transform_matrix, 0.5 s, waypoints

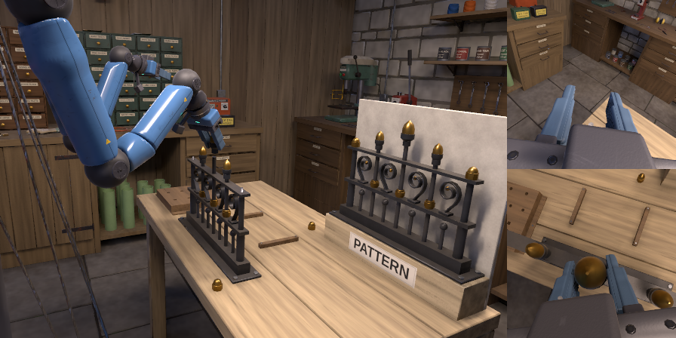R 525 26 338, 48 28 -83, 50 -87 0, 35. L 493 496 525, 79 54 -29, 57 -82 0, 40. Base. Camera 76 -1082 573, 45 85 -25, 89 -46 3
right matrix: 0.721 0.497 0.483 0.525 0.413 -0.868 0.276 0.026 0.556 0.000 -0.831 0.338; gripper: 0.035
left matrix: 0.238 0.567 0.788 0.493 0.164 -0.823 0.543 0.496 0.957 0.000 -0.289 0.525; gripper: 0.040
base: 0.000 0.000 0.000

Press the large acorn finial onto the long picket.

right matrix: 0.720 0.497 0.484 0.523 0.412 -0.868 0.277 0.026 0.558 0.001 -0.830 0.326; gripper: 0.001
left matrix: 0.237 0.567 0.789 0.493 0.163 -0.823 0.543 0.496 0.958 0.000 -0.288 0.525
